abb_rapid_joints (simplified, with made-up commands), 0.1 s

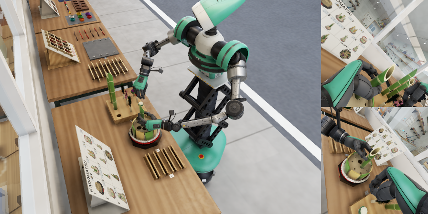R joints 49 38 -50 115 44 -77 28, 485 -67 204, 0 0 -100, 87 49 0, 0, tips 15 41 123, 24 50 126, 6 50 125, -10 41 60, -21 40 55. L joints 46 45 -69 83 19 21 125, 563 52 184, 5 -100 -5, -100 -5 -2, 24, tips 17 -25 124, 24 -64 126, 7 -64 125, -11 -43 56, -22 -42 51. Torso joints 298. Base. Camera 1095 1007 1241, -42 -61 -67, -82 57 0
T_ROB_R: MoveAbsJ [49.2,38.4,-49.8,114.6,43.5,-77.4,28.3], v10, fine, tool0;
T_ROB_R: g_MoveTo 0.0;
T_ROB_R: Set_thumb [14.8,41.5,123.5];
T_ROB_R: Set_index [23.5,50.2,125.5];
T_ROB_R: Set_middle [6.0,50.4,124.7];
T_ROB_R: Set_ring [-10.3,41.4,60.5];
T_ROB_R: Set_little [-21.5,40.3,54.9];
T_ROB_L: MoveAbsJ [46.1,44.8,-69.4,83.0,19.2,21.0,124.6], v10, fine, tool0;
T_ROB_L: g_MoveTo 24.4;
T_ROB_L: Set_thumb [16.7,-25.0,124.3];
T_ROB_L: Set_index [24.0,-64.5,126.1];
T_ROB_L: Set_middle [6.6,-64.4,125.2];
T_ROB_L: Set_ring [-10.5,-43.2,55.5];
T_ROB_L: Set_little [-22.2,-42.3,51.0];
Set_torso [297.6];
Set_base [0.0,0.0,0.0];

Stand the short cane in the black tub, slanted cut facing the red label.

T_ROB_R: Set_thumb [15.8,43.9,123.1];
T_ROB_R: Set_index [23.3,48.4,124.9];
T_ROB_R: Set_middle [5.9,49.2,124.6];
T_ROB_R: Set_ring [-10.5,41.5,60.5];
T_ROB_R: Set_little [-21.0,40.3,54.9];
T_ROB_L: MoveAbsJ [46.1,44.8,-69.4,83.0,19.2,20.9,124.6], v10, fine, tool0;
T_ROB_L: g_MoveTo 30.3;
T_ROB_L: Set_thumb [16.7,-21.3,124.2];
T_ROB_L: Set_index [24.0,-68.7,126.1];
T_ROB_L: Set_middle [6.6,-68.6,125.2];
T_ROB_L: Set_ring [-10.8,-43.6,55.3];
T_ROB_L: Set_little [-21.7,-41.8,51.3];
